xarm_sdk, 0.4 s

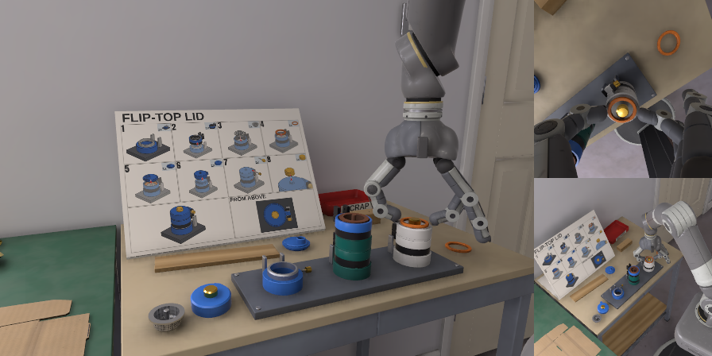R 490 -215 86, -2 -1 -100, -76 -65 2, 45, tips 0 -36 158, 30 103 173, 0 32 160, -30 99 174. Base. Camera 93 319 303, 84 -50 -22, -51 -86 0
arm.set_servo_cartesian([490.1, -214.8, 85.6, 178.6, 0.1, -49.6])
arm.set_gripper_position(249)
arm.move_thumb(0.0, -35.7, 158.2)
arm.move_index(30.3, 102.9, 173.1)
arm.move_middle(0.0, 32.3, 160.4)
arm.move_ring(-30.3, 98.7, 174.4)
base.move(0.0, 0.0, 0.0)

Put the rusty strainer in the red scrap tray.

arm.set_servo_cartesian([489.9, -212.6, 94.6, 178.6, 0.1, -49.6])
arm.set_gripper_position(261)
arm.move_thumb(0.0, -36.0, 158.3)
arm.move_index(30.3, 122.9, 158.4)
arm.move_middle(0.0, 32.9, 160.4)
arm.move_ring(-30.3, 121.7, 159.1)
base.move(0.2, 0.0, 0.0)
